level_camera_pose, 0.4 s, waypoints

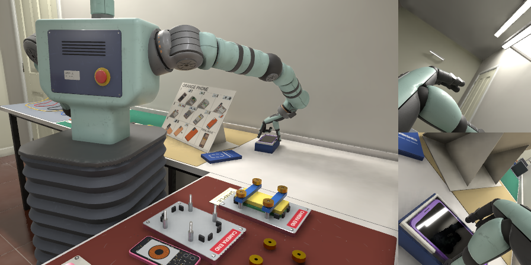R 310 341 1181, 0 100 1, -89 0 46, 55, tips 13 -7 104, 12 85 105, 5 37 59. L -451 -98 1412, 8 -11 99, 90 44 -3, 81, tips 13 10 103, 18 -89 104, 3 -89 105. Base. Camera 386, 1 27 96, 100 -2 0
R578585545500600501411500546055t500500500i500500500m500500500 L387476603508489599590544497081t500500500i500500500m500500500 B500500500

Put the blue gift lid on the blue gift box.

R577579545500600500412500547061t500496499i501504499m500500503
